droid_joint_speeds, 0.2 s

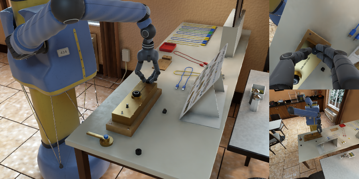R joints 121 6 -103 110 -70 25 148, 588 166 107, 0 0 -100, 68 73 0, 13, tips 0 -18 177, 15 15 177, -15 19 178. Torso joints 487. Base. Camera 1393 -814 816, -58 63 -52, 74 67 -1

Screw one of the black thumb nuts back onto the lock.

[-0.04, 0.00, 0.03, -0.02, -0.05, -0.01, 0.32, 1.00, 0.000, 0.000, 0.000, 0.000, 0.000, 0.000, 0.000, 0.000, 0.000, 0.000, 0.000, 0.000, 0.00]
